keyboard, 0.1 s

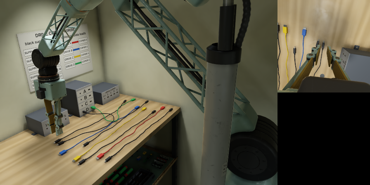R -419 545 959, -3 100 -6, -84 1 55, 28. Base. Camera 613, -2 37 93, 100 5 0

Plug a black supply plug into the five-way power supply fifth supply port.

> x9
